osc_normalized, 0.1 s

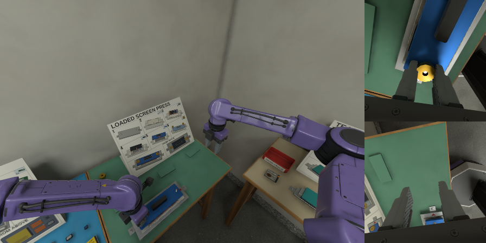R 510 -291 175, 0 0 -100, -93 -38 0, 44. L 367 70 50, 0 0 -100, -84 -54 0, 27. Base. Camera 132 -26 670, 75 -24 -62, -30 -95 0

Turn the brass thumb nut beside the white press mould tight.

[0.000, 0.000, 0.000, 0.000, 0.000, 0.000, 0.07, 0.000, 0.000, 0.000, 0.000, 0.000, 0.000, 0.11, 0.000, 0.000, 0.000]
